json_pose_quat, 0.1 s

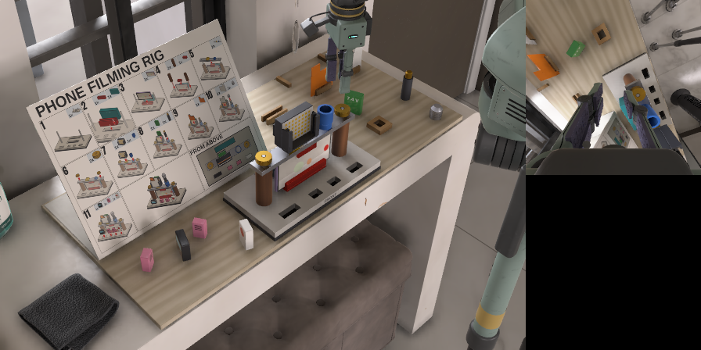R 581 45 185, 0 0 -100, -89 45 0, 34. Base. Camera -235 953 1039, 56 -48 -68, -65 -76 0
{"arm": {"position": [0.581, 0.045, 0.185], "rotation": [0.000, 0.524, -0.852, -0.002], "gripper": 0.034}, "base": [0.000, 0.000, 0.000]}

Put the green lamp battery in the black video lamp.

{"arm": {"position": [0.604, -0.001, 0.163], "rotation": [0.000, 0.397, -0.918, -0.002]}}
